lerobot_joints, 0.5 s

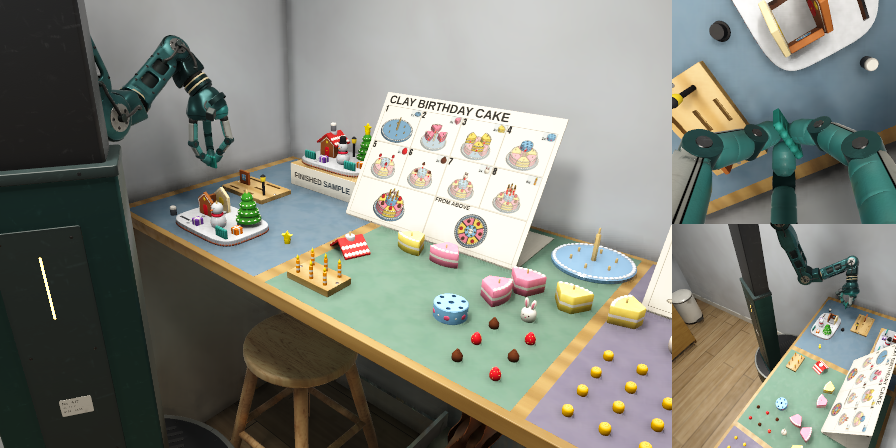R joints 36 15 102 -42 -106 -112, 346 -280 122, 0 -1 -100, 49 87 -1, 7, tips 0 -12 151, 12 7 153, -9 5 151. Torso joints 735. Base. Camera -928 -189 498, 87 -27 -41, -30 -95 0
{"j1.pos": 35.9, "j2.pos": 14.6, "j3.pos": 101.7, "j4.pos": -41.9, "j5.pos": -105.6, "j6.pos": -112.1, "grip.pos": 5, "thumb_x.pos": 0.0, "thumb_y.pos": -11.5, "thumb_z.pos": 151.1, "index_x.pos": 11.5, "index_y.pos": 6.6, "index_z.pos": 152.5, "middle_x.pos": -9.1, "middle_y.pos": 5.3, "middle_z.pos": 151.3, "t1.pos": 734.5, "forward.pos": 0.0, "left.pos": 0.0, "turn_left.pos": 0.0}

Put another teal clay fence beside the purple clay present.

{"j1.pos": 35.7, "j2.pos": -5.7, "j3.pos": 117.9, "j4.pos": -41.4, "j5.pos": -103.9, "j6.pos": -108.8, "grip.pos": 0, "thumb_x.pos": 0.0, "thumb_y.pos": -9.4, "thumb_z.pos": 149.7, "index_x.pos": 4.7, "index_y.pos": 3.1, "index_z.pos": 149.1, "middle_x.pos": -4.9, "middle_y.pos": 2.9, "middle_z.pos": 149.0, "t1.pos": 734.5, "forward.pos": 0.2, "left.pos": 0.0, "turn_left.pos": 0.0}
